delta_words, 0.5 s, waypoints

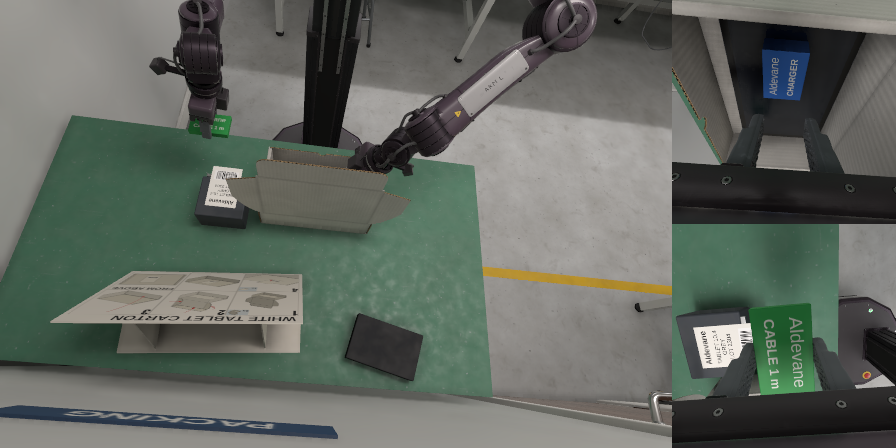R -219 726 529, -14 99 1, 7 0 100, 53. L 110 814 435, -46 89 3, -7 -1 -100, 39. Base. Camera 931, 10 93 37, 99 -11 0

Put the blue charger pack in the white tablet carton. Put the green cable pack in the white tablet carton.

R right 135 down 55 near 38 tipaway 1 tipright 1 close 9 L right 63 up 120 near 12 ccw 1 tipleft 34 close 10 B500500500
